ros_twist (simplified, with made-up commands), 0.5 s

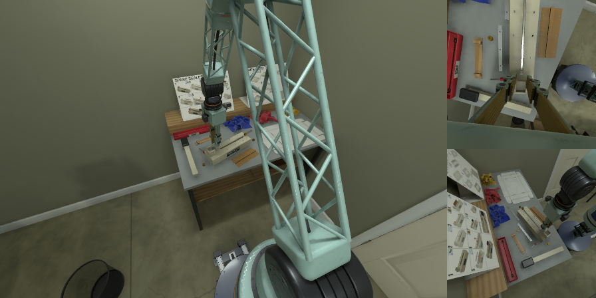R 719 -35 153, 1 -1 -100, -98 -18 -1, 30. Camera 55 180 792, 65 -26 -71, -37 -93 0

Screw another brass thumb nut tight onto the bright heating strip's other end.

twist: {linear: {x: -0.043, y: 0.155, z: -0.084}, angular: {x: -0.01, y: 0.00, z: 0.16}}
gripper: {position: 0.030}
